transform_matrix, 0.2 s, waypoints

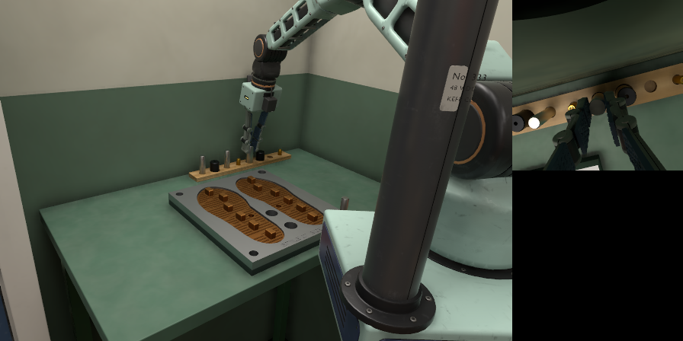R 672 264 917, 17 13 -98, 61 -79 0, 20. Base. Camera -376 280 1284, 92 -3 -39, -1 -100 5
matrix: 0.774 0.610 0.172 0.672 0.596 -0.793 0.127 0.264 0.213 0.004 -0.977 0.917; gripper: 0.020
base: 0.000 0.000 0.000

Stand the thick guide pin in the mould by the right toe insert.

matrix: 0.774 0.609 0.174 0.670 0.596 -0.793 0.127 0.264 0.215 0.005 -0.977 0.936; gripper: 0.009
